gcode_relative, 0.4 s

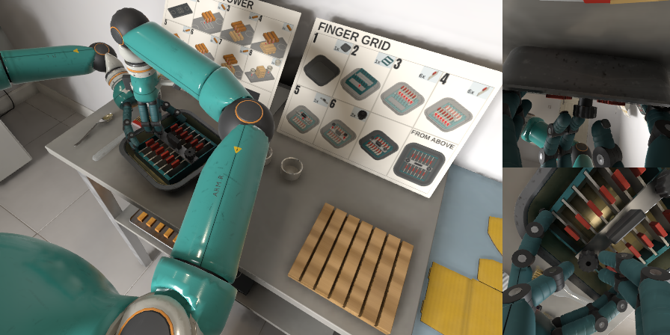R 536 39 78, 0 1 -100, -93 -37 0, 27, tips 0 -23 145, 12 22 147, -12 22 147. L 537 41 49, -40 -78 -48, 90 -42 -6, 126, tips 0 74 146, 12 -73 146, -12 -73 146. Camera 68 -328 594, 61 15 -78, 29 -96 4

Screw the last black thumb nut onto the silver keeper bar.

T1 G91 G1 X-1.6 Y-0.2 Z-10.6 A0.0 B-0.2 C28.5 S16.7
T1 M100 (thumb) 0.0 4.3 0.1
T1 M100 (index) 0.0 -5.9 -0.1
T1 M100 (middle) 0.0 -5.3 -0.1
T2 G91 G1 X0.0 Y0.0 Z0.0 A0.0 B0.0 C0.0 S126.0
T2 M100 (thumb) 0.0 1.2 0.3
